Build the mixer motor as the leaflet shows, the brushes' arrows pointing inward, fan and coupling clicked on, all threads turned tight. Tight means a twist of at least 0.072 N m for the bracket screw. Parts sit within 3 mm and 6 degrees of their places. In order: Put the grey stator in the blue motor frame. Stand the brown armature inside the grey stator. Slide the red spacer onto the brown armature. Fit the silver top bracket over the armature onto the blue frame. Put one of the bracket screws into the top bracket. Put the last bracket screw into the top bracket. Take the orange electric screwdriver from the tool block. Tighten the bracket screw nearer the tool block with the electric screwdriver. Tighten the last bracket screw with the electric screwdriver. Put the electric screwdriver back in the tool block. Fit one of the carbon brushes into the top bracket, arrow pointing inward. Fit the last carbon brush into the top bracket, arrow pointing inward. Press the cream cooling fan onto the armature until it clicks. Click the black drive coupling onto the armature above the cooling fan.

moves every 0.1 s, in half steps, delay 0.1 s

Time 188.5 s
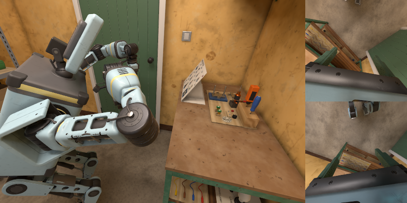C531 R461605393501600500460500591110e492564324 L468602485499600500459500591110e401560522

hold
R500496500 L500496500
R500486500e507514510 L500486500e505508502
R500474500e509516515 L500474500e507508503
R500466500e507504514 L500464500e508498501
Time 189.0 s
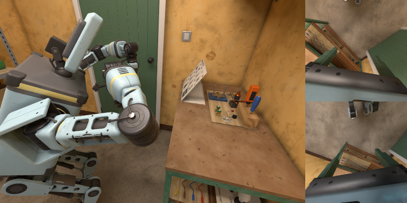C531 R461603393501600500459500591110e492565325 L468599485500600500459500591110e402560523

R500456500501500498500e502492514 L500454500501500498500e507486499
R500446500e501482513 L500444500e504474495
R498452499e500478511 L498452499e504472495
R500456500e497474507 L500456500e502470495
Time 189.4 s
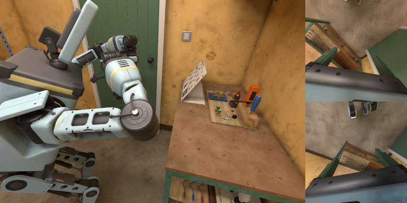C531 R461592393502600501459500591110e493564327 L467588485501600500459500591110e403557522

R500456500e496470505 L500456500e500468496
R500458500501500498500e494470504 L500456500e499466493
R500464500e495474502 L499464502e498470495
R500466500e494474499 L498464499e497470497
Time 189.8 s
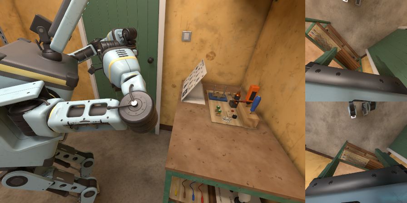C531 R461583393502600501459500591110e492558329 L467579485500600500459500591110e403550521

R500458500e491468500 L499456497501500498500e497462492
R498456499e489464500 L500454500e495458491
R498460499e487466499 L500458500e495460491
R500460500e487466499 L500460500e494462489
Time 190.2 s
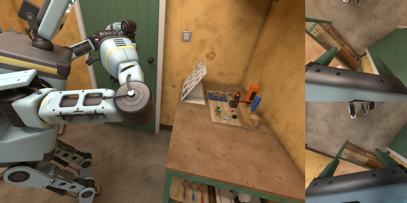C531 R461573393502600501459500591110e490550329 L467569485501600501459500591110e403542519

R500462500e486466498 L500462500e492462488
R500464500e484468497 L500464500e492464488
R500464500e482470496 L500466500e491464485
R500468500e478472495 L500472500e490466482
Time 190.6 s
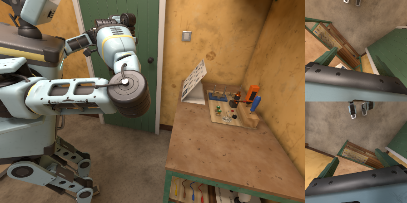C531 R461565393502600501460500591110e487543328 L467560484501600501459500591110e401533516

R502478501e475476491 L502480501499500502500e489468480
R502492501499500502500e481490494 Le495482482
R502504501498500504500e491506500 L504508502499500502500
Re500510504 L504510502499500502500
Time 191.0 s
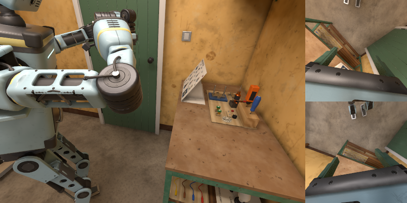C531 R461561393501600500459500591110e482538326 L467557484500600500459500591110e399527512

hold
R500494500
hold
R502498496500500500460 L495496502
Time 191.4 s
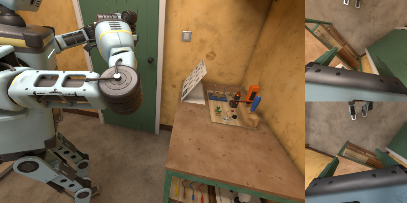C531 R461561393501600500459500591110e482540327 L468558485499600500459500591110e400528512

R507498485500504500460e497484477 L481498507500498500500e481492513
R515500472500508500464e494470451 L463500514e460482526
R526500448500514500500e485460421 L432500524501496498500e435486543
R539502423500522500500e472456393 L406502534500492500500e413500553
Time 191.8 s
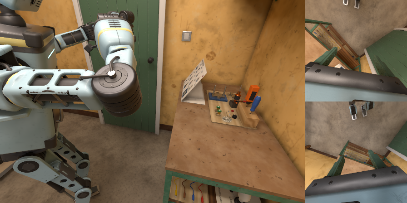C531 R464562389501600500463500593066e482537321 L462558487500600500458500591110e395526515

R551504402500528500500e458466375 L391502541500492500500
R559504389500530500500e448490373 L386500543500492500500
R564506382500532500500e444512387 L385504545499492502500
R565506380500534500500e438516399 L385504545500492500500
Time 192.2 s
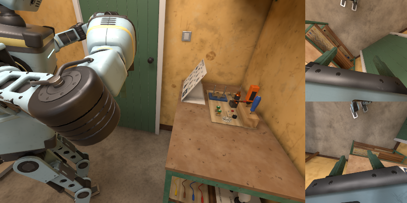C531 R476563366500600500484500599066e473531295 L438559496500600500453500588110e374527526

R563506381498534499500 L384504544500492500500
R558504381498532499500 L384502544500492500500
R540508382498534499500 L385506545499492502500
R521508382498536499500 L385504545499492502500
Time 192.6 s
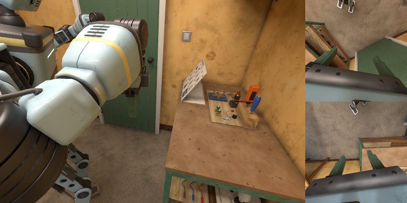C531 R489565340500600501510499599066e459535275 L412560506501600500447500585110e347531531

R492510382498536499500 L383504546502492501500
R465510383499536497500 L384504544502492501500
R445510383500538500500 L384504542499492502500
R436512385500540500500 L386504543499492502500e393528451
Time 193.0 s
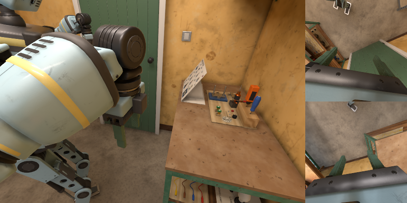C531 R485567313501600500537499593066e439537260 L387561516501600500442500582110e319536527

R433514386500538500500 L393504542500492500500e400524444
R433514391499536502500e364486471 L404504538500492500500e413508441
R441510403497534501500e374460487 L429502527e436492451
R454506422498528499500e398460498 L457500518e462488467
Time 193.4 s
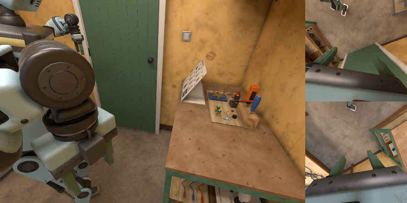C531 R470570288500600501562499578066e410537250 L364562524501600500437501578110e297541514

R471504447500518500500 L482500510502498501500e482494485
R484504468500510500500 Le495496496
R493502486
R497500497
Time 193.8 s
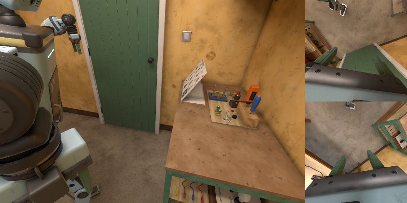C531 R464571278501600500572499570066e393532250 L361563526500600500437500577110e291539510

L500498500500500500500
R500500500
hold
B504500502
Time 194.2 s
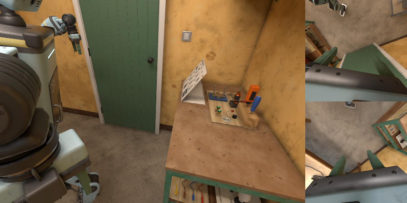C531 R464571278501600500572499570066e393532250 L361562526500600500437500577110e291539510

B510501506
B516502509
B523503512
B529504516
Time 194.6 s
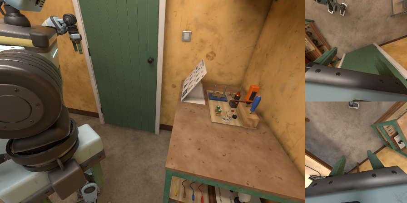C531 R470571282501600500570499571066e398532253 L362562528500600501435500576110e293539511

B535505520
B540505523
B545506525
B550507528
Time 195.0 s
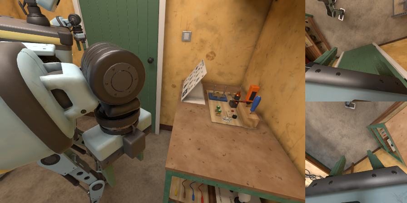C531 R491571298501600500565499576066e419532263 L367562536500600501430500572110e299539514

B554507531
L501502503 B558508533
B561509534
B564509536
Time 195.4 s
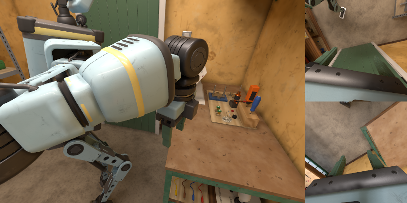C531 R520571323501600501558499582066e451532281 L374562549500600501424500565110e307539520

B567510538
B569510539
B570510539
B570510540
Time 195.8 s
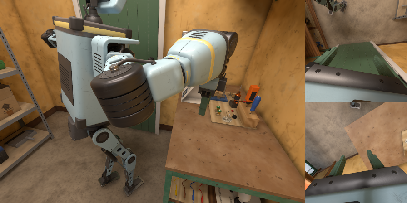C531 R552571359500600500548499588066e488532308 L380562566500600501417500555110e317539528

B570511540
B570511540
B569510539
B567510538
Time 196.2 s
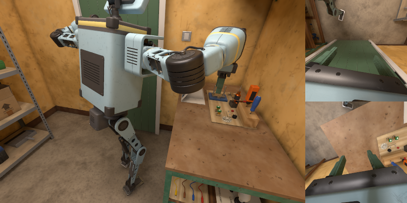C531 R581571400500600500537499593066e523532341 L384562583500600501410500545110e327539539

B565509537
B563509536
B560508534
B556508531
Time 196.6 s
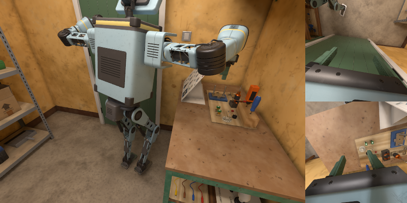C531 R603571440500600500526499597066e552532376 L387562600500600501406500534110e334539549

B551507528
B546506526
B541505524
B536505521
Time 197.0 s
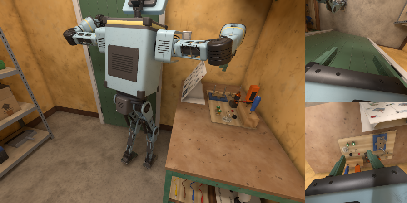C531 R616571472500600500517500599066e572532405 L387563613500600501403500526110e340539558

B530504517
B524503514
B518502510
B512501507
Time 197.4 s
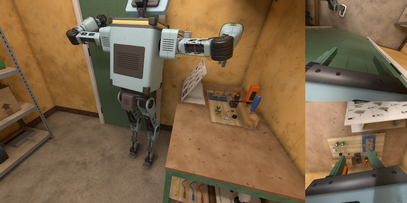C531 R622571491500600500512500599066e583532424 L386563620500600500402500521110e342539563

B506501503
hold
hold
hold
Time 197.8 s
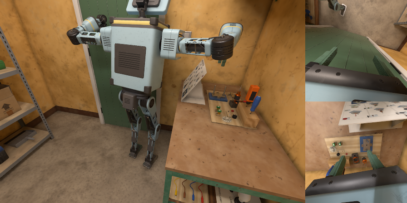C531 R623571494500600500511500599066e586532428 L386562622500600501402500520110e343539565

hold
hold
hold
hold
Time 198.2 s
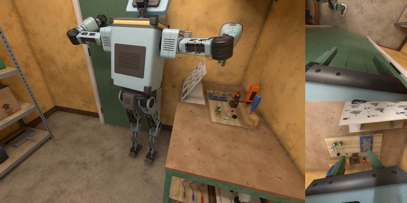C531 R623571494500600501511499599066e585532428 L386562621500600501402500520110e343539565

hold
E491500
E469501
E438502
E407503
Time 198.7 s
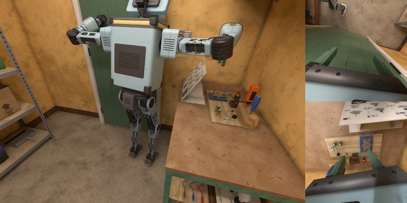C531 R623571494500600501511499599066e585532428 L386562621500600501402500520110e343539565

E379503
E360504
E349504
E349504
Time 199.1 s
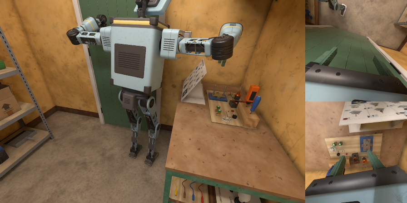C531 R623571494500600501511499599066e585532428 L386562621500600501402500520110e343539565

E358503
E377503
E404503
E438502
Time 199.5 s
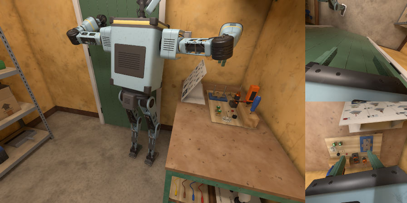C531 R623571494500600501511499599066e585532428 L386562621500600501402500520110e343539565

hold
hold
hold
hold
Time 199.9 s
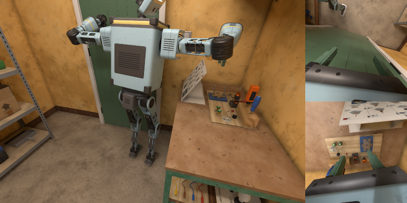C531 R623571494500600501511499599066e585532428 L386562621500600501402500520110e343539565

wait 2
R502502499
R511514495
R523532492
R542556485
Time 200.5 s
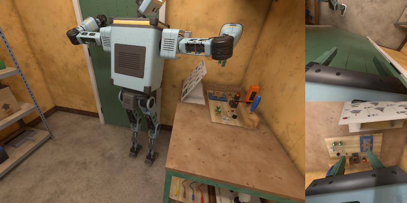C531 R624573494500600501511499599066e585532428 L386562621500600501402500520110e343539565

R558578478500502500500
R570590475e515510509
R573596472e522516515
R573598472e528514520
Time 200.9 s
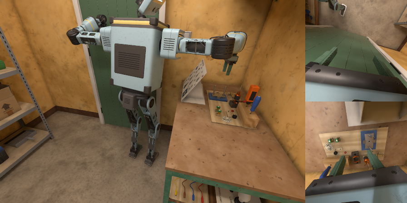C531 R636589490500600500512500599066e587533429 L386562621500600501402500520110e343539565

R573598472499502498500e534514526
R574598474e540516535
R574598474500502500500e544516542
R570594475e545520546
